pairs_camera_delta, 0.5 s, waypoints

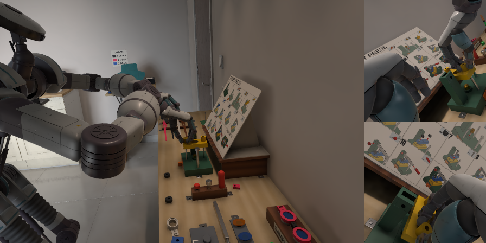R 11 77 1176, 19 94 30, 98 -19 -1, 9, tips 21 43 153, 33 76 154, 9 70 154. L -61 -25 1370, 45 90 -2, -66 34 67, 54, tips 22 -21 153, 34 -95 155, 9 -95 154. Base. Camera 580, -6 -95 -31

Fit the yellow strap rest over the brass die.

R: position x=+1 y=+8 z=+2 rotation rx=+0.0 ry=-0.5 rz=-0.2 grip=-9 thumb thumb_x=+5 thumb_y=+27 thumb_z=-10 index index_x=-2 index_y=-18 index_z=-6 middle middle_x=+0 middle_y=-8 middle_z=-4 | L: position x=+0 y=+0 z=+0 grip=-1 thumb thumb_x=+0 thumb_y=+0 thumb_z=+0 index index_x=+0 index_y=+0 index_z=+0 | base forward=+0 left=+0 turn_left=+0.0
